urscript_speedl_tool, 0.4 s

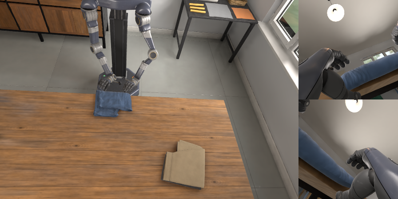R -235 1289 990, -27 13 -95, 1 -99 -14, 72, tips 15 4 124, 21 90 125, 4 91 125, -12 91 122, -27 94 107. L -61 1291 994, -37 13 -92, 0 99 14, 72, tips 15 -3 125, 21 -91 125, 4 -90 125, -12 -91 121, -26 -88 109. Base. Camera 2044, 9 81 58, 99 -12 0

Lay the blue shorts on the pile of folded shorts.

speedl(in_tool([0.003, 0.014, 0.044, 0.00, 0.00, 0.00]), a=5) # right
rq_move(69) # right
set_thumb([0.000, -0.005, 0.000]) # right
set_index([0.000, -0.001, 0.000]) # right
set_middle([0.000, -0.005, 0.000]) # right
set_ring([0.000, 0.000, 0.000]) # right
set_little([0.000, 0.000, 0.000]) # right
speedl(in_tool([-0.005, -0.011, 0.045, 0.00, 0.00, 0.00]), a=5) # left
rq_move(82) # left
set_thumb([0.000, -0.016, 0.000]) # left
set_index([0.000, 0.011, 0.002]) # left
set_middle([0.000, 0.003, 0.000]) # left
set_ring([0.000, 0.000, 0.000]) # left
set_little([0.000, 0.000, 0.000]) # left
set_base([0.000, 0.000, 0.000])
